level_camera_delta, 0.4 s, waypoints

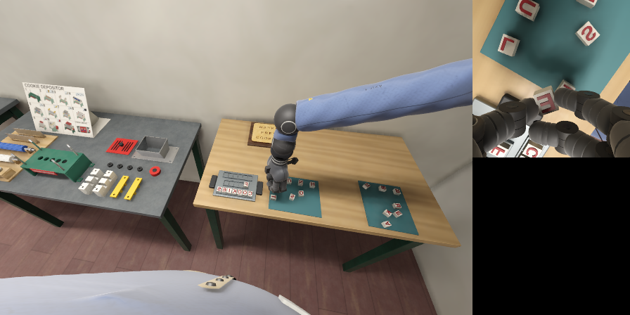R 157 720 437, 1 100 -1, 29 -1 -96, 2, tips 0 -24 177, 15 12 177, -15 -11 160. Base. Camera 803, 0 77 64, 100 0 0

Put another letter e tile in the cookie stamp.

R388506531501444501498t500503499i500495498m500500500 B500500500
